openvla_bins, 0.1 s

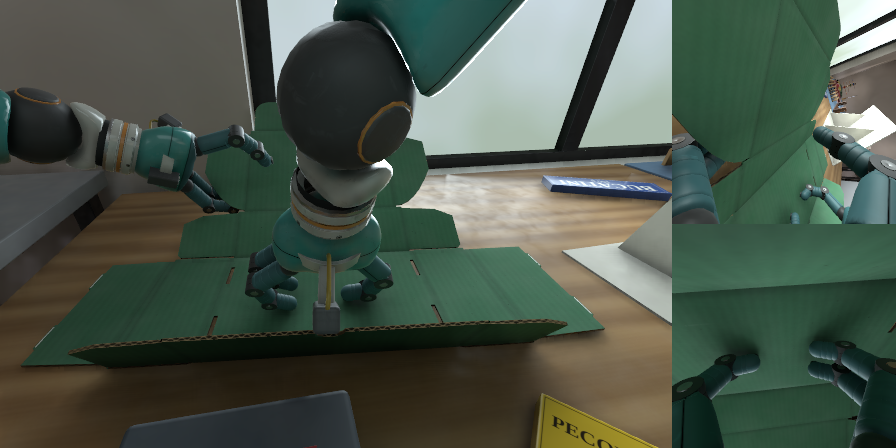R -19 82 345, -10 63 77, -99 -3 -11, 47, tips 0 -32 130, 12 32 130, -12 31 130. L -117 -65 448, 81 15 56, 53 -57 -63, 62, tips 0 39 137, 12 -39 138, -12 -40 139. Base. Head -7 29. Camera 246, 0 -87 -49

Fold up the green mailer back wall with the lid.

128 128 128 128 128 128 99 128 128 128 128 128 129 128 128 128 128 129 118 151 134 135 118 128 128 128 128 128 128 128 128 128 128 128 128 128 128
